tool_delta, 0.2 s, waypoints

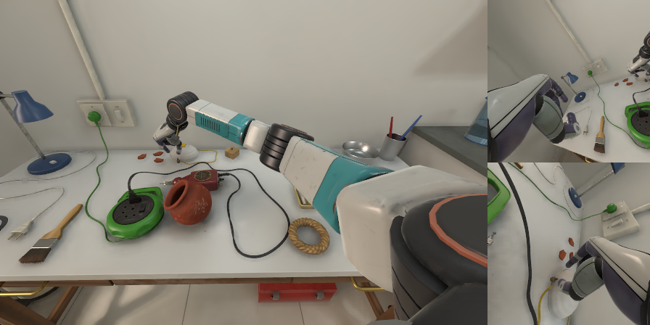R -264 375 608, 6 95 30, -98 0 21, 11, tips 15 26 122, 15 69 123, 6 36 87, -9 31 79, -18 32 70. L -366 119 198, -21 91 37, 53 42 -74, 9, tips 17 -28 104, 18 -68 105, 6 -36 87, -8 -31 78, -18 -32 70. Camera 1202, 0 58 82, 100 0 0

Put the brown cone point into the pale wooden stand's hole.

R500500506500500500501t500500500i500500500m500500500r500500500l501500500 L500500500500500500499t500500500i500500500m500500499r500500499l500500500
